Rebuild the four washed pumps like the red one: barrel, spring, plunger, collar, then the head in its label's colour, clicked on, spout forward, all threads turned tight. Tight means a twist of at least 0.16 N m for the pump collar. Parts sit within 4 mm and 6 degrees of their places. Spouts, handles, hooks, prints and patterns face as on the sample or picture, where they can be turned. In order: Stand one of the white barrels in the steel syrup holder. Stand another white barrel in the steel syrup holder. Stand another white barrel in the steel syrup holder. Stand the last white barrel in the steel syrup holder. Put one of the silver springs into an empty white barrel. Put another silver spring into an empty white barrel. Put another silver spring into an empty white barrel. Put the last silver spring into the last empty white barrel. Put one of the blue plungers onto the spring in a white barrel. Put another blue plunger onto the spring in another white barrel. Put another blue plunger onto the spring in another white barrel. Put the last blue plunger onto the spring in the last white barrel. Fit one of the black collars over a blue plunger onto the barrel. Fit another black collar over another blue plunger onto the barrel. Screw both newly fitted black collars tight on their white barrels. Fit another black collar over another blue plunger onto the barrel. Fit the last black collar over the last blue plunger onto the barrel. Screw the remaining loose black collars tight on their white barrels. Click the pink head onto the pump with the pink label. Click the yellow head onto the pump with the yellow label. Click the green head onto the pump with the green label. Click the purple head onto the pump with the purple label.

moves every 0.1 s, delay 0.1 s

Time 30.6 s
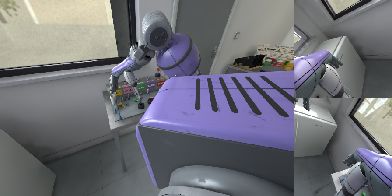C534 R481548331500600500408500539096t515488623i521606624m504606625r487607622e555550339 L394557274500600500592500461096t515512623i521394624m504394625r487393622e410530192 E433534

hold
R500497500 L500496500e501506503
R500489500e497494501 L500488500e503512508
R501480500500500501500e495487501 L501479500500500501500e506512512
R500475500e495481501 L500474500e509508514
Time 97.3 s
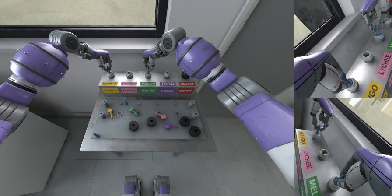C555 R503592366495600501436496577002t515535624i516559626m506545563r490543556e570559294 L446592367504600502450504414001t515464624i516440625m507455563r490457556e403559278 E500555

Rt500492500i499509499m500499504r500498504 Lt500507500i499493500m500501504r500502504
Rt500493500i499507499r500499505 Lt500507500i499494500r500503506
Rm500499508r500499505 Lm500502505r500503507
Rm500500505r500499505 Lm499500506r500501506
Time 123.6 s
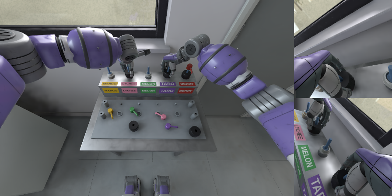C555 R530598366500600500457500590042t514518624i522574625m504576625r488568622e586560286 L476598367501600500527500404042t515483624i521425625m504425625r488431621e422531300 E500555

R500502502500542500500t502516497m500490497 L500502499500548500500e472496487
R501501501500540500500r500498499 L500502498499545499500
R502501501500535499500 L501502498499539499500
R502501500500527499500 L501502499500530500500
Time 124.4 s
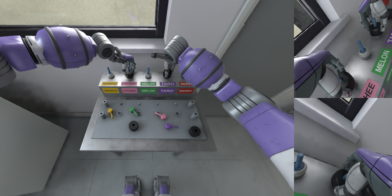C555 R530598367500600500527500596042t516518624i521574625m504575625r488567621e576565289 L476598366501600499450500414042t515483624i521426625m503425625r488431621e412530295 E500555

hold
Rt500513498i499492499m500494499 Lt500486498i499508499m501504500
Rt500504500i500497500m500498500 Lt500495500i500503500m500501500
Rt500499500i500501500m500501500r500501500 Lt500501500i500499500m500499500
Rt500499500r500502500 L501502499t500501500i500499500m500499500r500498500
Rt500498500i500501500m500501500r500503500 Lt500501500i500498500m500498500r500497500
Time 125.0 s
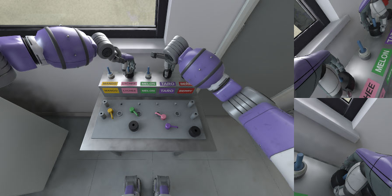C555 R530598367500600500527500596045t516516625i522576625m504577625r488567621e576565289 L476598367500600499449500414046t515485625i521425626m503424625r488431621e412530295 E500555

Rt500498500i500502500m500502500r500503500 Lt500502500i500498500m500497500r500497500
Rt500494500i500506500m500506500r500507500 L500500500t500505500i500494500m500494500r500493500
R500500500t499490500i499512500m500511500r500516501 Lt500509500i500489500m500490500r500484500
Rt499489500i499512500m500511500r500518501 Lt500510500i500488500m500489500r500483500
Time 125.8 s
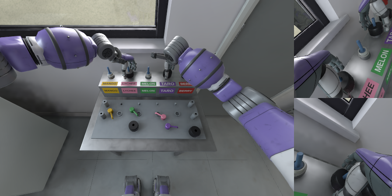C555 R530599366500600500526500596072t515503625i521590625m504590625r488591622e576565289 L476599366501600499449500414072t515497625i521410626m503410625r488410621e412530295 E500555

R496499493 L501499490e494495497
R495499487 L502498481e491494495
R506499485 L510499478e493496496
R518499487e520499490 L517499480
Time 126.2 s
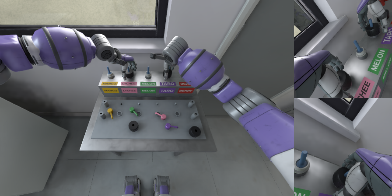C555 R529598363500600500526500597073t515503625i521591625m504591625r488591622e578566287 L477598361501600499449500414073t515497625i521410626m504408625r488409621e410528293 E500555

R521501482i500498500m500498500 L517502477500500501500m500502500
R516500477m500499500 L509500473
R504501473i499494501 L497501472r500505501
R492500474499500500500i500493501 L486501477r500506501
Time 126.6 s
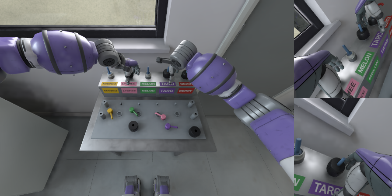C555 R536598356500600501526499596074t515503625i521594625m504590625r488591622e585567282 L482598352500600500449500414073t515497625i521410626m504409625r488405621e407528291 E500555

R481500480i500493501 L477501486r499507501
R474501488i501495500 L472501495
R470501498i502498500 L470502505
R469501505 L471502513r498499500e490495491
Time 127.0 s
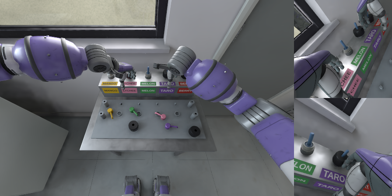C555 R529598348500600500527500596070t515503625i520586626m504590625r488591622e581569283 L473598347500600500449500414073t515497625i521410626m504409625r489413622e400528286 E500555

R469501509i501503500 L472502518r499497499e494495495
R470502514i500503500m502507500e475497515 L473503522r500497499e497497497
R476502521i500503500m502509500 L480503526m498491500e503499503
R484501525m502508500 L490501528m498493500e510499509
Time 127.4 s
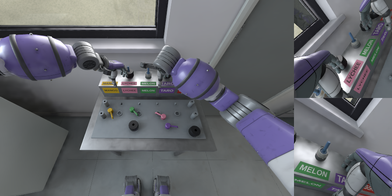C555 R518598352500600500527500596071t515503625i521589626m504589625r487587622e572568288 L463598353500600500449500414070t515497625i521412626m505412625r487410621e398527284 E500555

R495501527m501501500r500506500 L502501528m499498500r500499500
R506502528m500499500r499507500 L513501526i500494499m500501500
R517502523m499498500r499508500 L523501518i501493499
R525501516r498507499 L529500509i502494499
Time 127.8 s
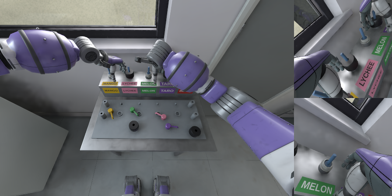C555 R516599361500600499526500597072t515503625i521590626m505592625r489589622e568566291 L464599363500600500450500414072t515497625i519412625m504409625r487409621e406528290 E500555

R530500506 L530499497
R531499498 L529499489i503501500
R529500493r500498500 L528500485i503503501e508497505
R528501490m499497500r501497501 L525500483i501503501
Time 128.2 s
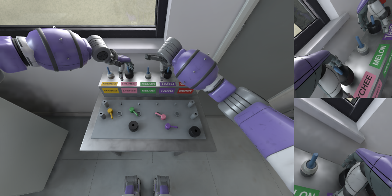C555 R527599363500600500526500597073t515503625i521590626m504593625r487595621e576566288 L475599362500600500450500414076t515497625i522406625m503406625r487409621e410528293 E500555

R524500485r501497501 L520500479i499503501m501504500
R519500479 L514500475m501503500
R508500474i499494500r500499500e519503488 L502500472i499501500m500501500r502506501
R497500474i499493500 L491500475r501508501
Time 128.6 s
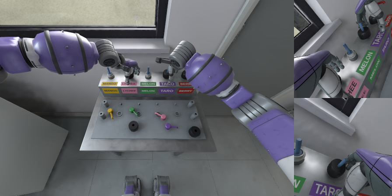C555 R536599357500600500526500596074t515503625i521595625m504590625r488591622e585567282 L482599353500600500449500414072t515497625i521410626m504410625r487405621e408528292 E500555

R485500478i500493500 L480501482r500508501e479497485
R476500485 L474500491e481495485
R471501494i501497501 L471501502r498504500e483496486
R469501502i502500501 L471501510r498500500e489497490
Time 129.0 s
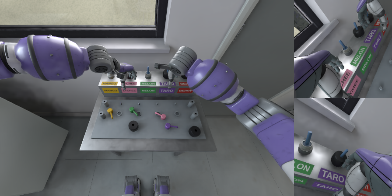C555 R530599349500600500527500596070t515503625i519586625m504590625r488591622e583569282 L474599347500600500449500414072t515497625i521410626m504410625r489413622e401527287 E500555

R469501508i502502501 L473501515e492497493
R469501511i501503500m502505500 L473502519m498496500r500497500e495497496
R472502518m502509501 L477504524m498493500r500497500
R480501524i500502499m502509500 L485504527m498493500r500497500
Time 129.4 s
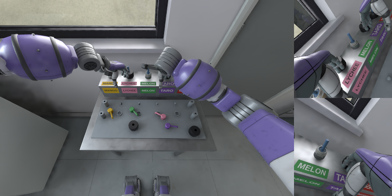C555 R518598352500600500527500596071t515503625i521589626m503589625r487587622e573569288 L463599353500600500449500414070t515497625i521413626m504411625r487411622e399526285 E500555

R490502527 L498501528m499498500
R501502529m501500500r500506500 L508501527i500495499m500501500
R513502525m500498500r499508500 L519501521i501494499
R522501519 L527500513i501493499
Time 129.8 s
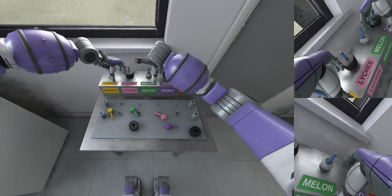C555 R516599360500600499526500596073t515503625i521590625m505592625r489588622e568566291 L463599362500600500450500414071t515497625i520413625m504409625r487409622e405527289 E500555

R528500509r497505499 L531499501i502495500e517498512
R529499502 L529499493e512497508
R525498502r497499500 L521498497e511498507
R518498507r500497500 L511498506i501503500e510500506
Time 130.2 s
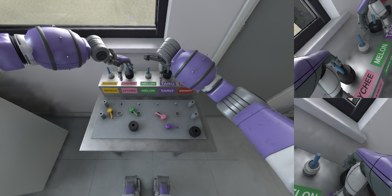C555 R526599364500600500526500597072t515503625i521590625m505592625r487595621e574566289 L473599363500600500450500414075t515497625i521406625m503408625r487409622e410527293 E500555

R511498508m499498500 L505498510i500503500e509500505
R507499506r501497500 L502499507
R503499503 Li499502500
L500500501
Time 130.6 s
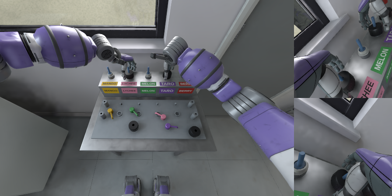C555 R530599367500600499526500596072t515503625i521590625m504590625r487591621e576565289 L475599366500600500449500414073t515497625i521409625m504409625r487409622e413527295 E500555

hold
hold
R500499500500492500500t500502500i500496500m500497500r500496500 L501498501500491500500t500499499i500504500m500503500r500502500
R500498499500482500500t500508500i500493500m500492500r500494500 L501497501500481500500t500493499i500507500m500508500r500508500
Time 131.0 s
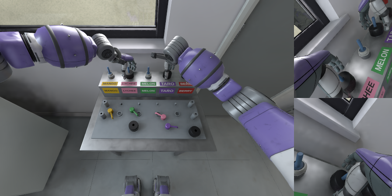C555 R530599367500600500526500597071t515503625i521590625m504590625r487591621e576564289 L475599366500600500450500413072t515497625i521410625m504410625r487409622e413527295 E500555

R501499499500472500500t500510500m500495500r500494500 L501498501500470500500t500489500m500506500r500510500
R500500499500465500500t500504500i500494500m500495500r500495500e524492493 L501499501500462500500t500494500i500506500m500505500r500505500
R500500499500458501500t500503500m500496500r500495500 L501500501500455500500t500499500i500501500m500501500r500503500e521501511
R501499499500456501500t500501500i500498500m500499500 L500500501500453500500t500496500i500503500m500502500
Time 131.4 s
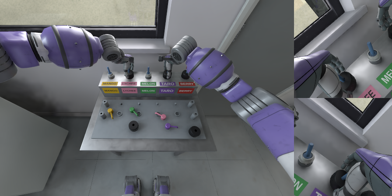C555 R530598366501600499475501597055t515511625i521581625m504582625r487582621e585561286 L475598367500600499502499400056t515489624i521418625m504417625r487418622e418527298 E500555

R501498500500454501500t500508499i500496500m500498499 L500499501500452500500t500498500m500502500
R501499500500453501500t500499500i500499500m500499500 L500500501500452501500t500496500i500503500e540505514
R501500500500452501500t500505500i500496500m500497500 L500501501500451501500t501490499i500506500m500504500
R501500500500453500500t500499500i500501500m500499500 L500501501500451501500t500500501i500500501m500501500
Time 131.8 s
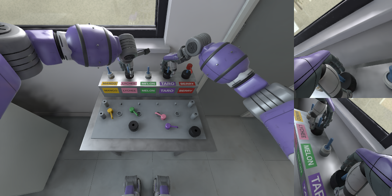C555 R531598366500600499426501568050t515514624i521579625m504580625r487581621e585557288 L475598367501600500558500418050t515485624i521421625m504419625r487419622e433529303 E500555

R500499500500454500500 L500501500499451500500t500502500e549510507
R500499500500457500500t500498500m500501500 L499501500499452500500t500504500i500498500
R500500500501463501500 L500500500500459501500t500501500
R500501500501469500500 L500501499500466501500
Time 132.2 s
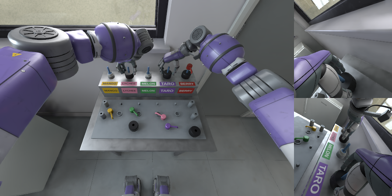C555 R531598366500600500400500506050t515514624i521579625m504580625r487581621e572550297 L475598367501600500598499480051t515487624i521421625m504420625r487419622e453534305 E500555

R501500500500479499500 L500500499500477500500
R500499500500487499500 L499500500500486500500
R500500500500494500500
hold
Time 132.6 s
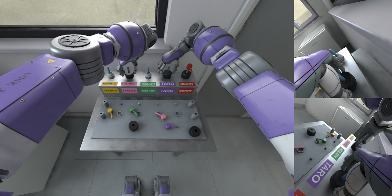C555 R531598366500600500401500484050t515514624i521580625m504580625r487581621e562544302 L475598367501600500600499503051t515486625i521421625m504420625r487419622e463536304 E500555

L500500500500500500500
R501500500500500499500
hold
R500500500500502500500t500503500i500497500m500498500r500497500 L500500500500502500500t500497500i500503500m500503500r500503500
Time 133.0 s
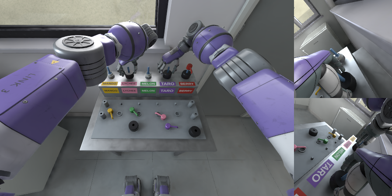C555 R531598366500600500401500483050t515514624i521580625m504580625r487581621e562544302 L475598367501600500600499504051t515486625i521421625m504420625r487419622e463536304 E500555

R500501500500509500500t500505500i500495500m500495500r500495500 L500500501500509500500t500495500i500505500m500505500r500505500
R501501500500519500500t500505500 L500499501500519501500t500495500i500505500m500505500r500505500
R501501500500531500500t500499500i500499500m500495500r500495500 L501500500500531500500t500500499i501500500m500505500r500505500e458490503
R500501500500541500500t501504500i499498500m500499500r500495500 L501500499500541500500t500493499i500504499m500501499r500505500
